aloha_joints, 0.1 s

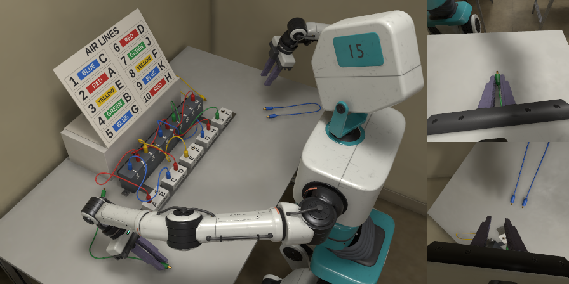R joints 135 80 -122 115 -89 82 -12, 455 -395 156, 35 0 -94, -67 70 -25, 36. L joints 93 38 -128 44 -52 110 11, 413 401 17, -67 -14 -73, -20 98 0, 13. Torso joints 303. Base. Camera -19 857 1173, 34 -60 -72, -87 -50 1
[1.628, 0.656, -2.239, 0.771, -0.913, 1.924, 0.192, 0.10, 2.355, 1.392, -2.124, 2.000, -1.555, 1.423, -0.212, 0.28, 0.303, 0.000, 0.000, 0.000]

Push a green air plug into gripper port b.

[1.652, 0.674, -2.237, 0.808, -0.916, 1.918, 0.209, 0.00, 2.355, 1.391, -2.124, 2.001, -1.555, 1.424, -0.212, 0.28, 0.303, 0.000, 0.000, 0.000]
